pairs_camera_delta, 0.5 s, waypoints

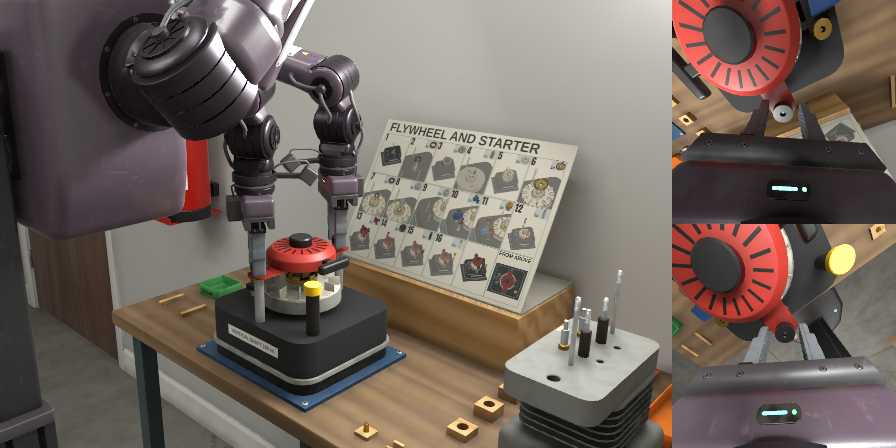R -128 63 1111, 0 95 30, 23 29 -93, 40. L 2 24 1238, 0 95 30, -23 -29 93, 40. Base. Camera 598, 0 -95 -30

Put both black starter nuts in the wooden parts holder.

R: position x=+1 y=+0 z=+0 rotation rx=+0.0 ry=+64.7 rz=+20.1 | L: position x=+1 y=-1 z=-1 rotation rx=+0.1 ry=+64.7 rz=+20.4 | base forward=+0 left=+0 turn_left=+0.0
